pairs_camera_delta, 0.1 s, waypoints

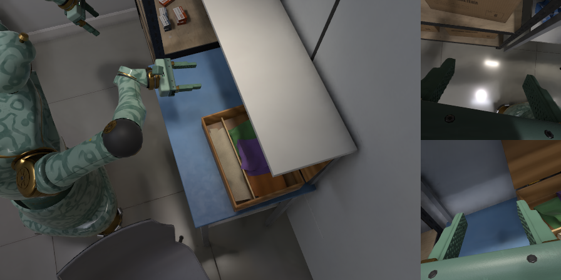R -50 -207 1108, 95 -12 30, 21 94 -28, 66. L -456 -464 1371, 47 31 83, 17 89 -43, 90. Base. Camera 1144, 0 -40 -92

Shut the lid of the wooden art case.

R: position x=+0 y=+9 z=+1 rotation rx=-2.5 ry=+0.5 rz=+2.8 | L: position x=+0 y=+1 z=+0 | base forward=+0 left=+0 turn_left=+0.0
